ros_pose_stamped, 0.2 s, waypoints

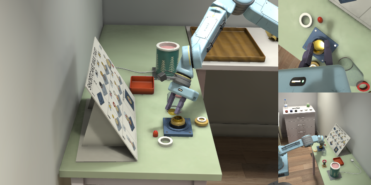R 666 194 78, 39 42 -82, 74 -68 0, 30. Camera 753 1462 782, 1 -89 -46, -100 -2 1
pose: {position: {x: 0.6658, y: 0.1941, z: 0.0780}, orientation: {x: -0.873, y: -0.384, z: -0.275, w: 0.122}}
gripper: {position: 0.0296}

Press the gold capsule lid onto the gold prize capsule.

pose: {position: {x: 0.6462, y: 0.1960, z: 0.0766}, orientation: {x: -0.890, y: -0.345, z: -0.278, w: 0.110}}
gripper: {position: 0.0238}
